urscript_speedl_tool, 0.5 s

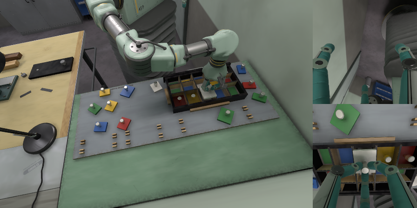R 189 569 423, 0 100 -1, -93 0 38, 14, tips 0 -14 146, 13 8 146, -13 8 146. L 140 326 816, 16 92 37, -56 39 -73, 142, tips 0 82 147, 71 -41 147, -71 -41 147. Base. Camera 679, -9 85 52, 99 11 0

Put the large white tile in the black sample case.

speedl(in_tool([0.000, 0.000, 0.025, 0.00, 0.00, 0.00]), a=5) # right
rq_move(254) # right
set_thumb([0.000, 0.000, 0.000]) # right
set_index([0.000, 0.000, 0.000]) # right
set_middle([0.000, 0.000, 0.000]) # right
speedl(in_tool([0.000, 0.000, 0.000, 0.00, 0.00, 0.00]), a=5) # left
rq_move(0) # left
set_thumb([0.000, 0.000, 0.000]) # left
set_index([0.000, 0.000, 0.000]) # left
set_middle([0.000, 0.000, 0.000]) # left
set_base([0.000, 0.000, 0.000])
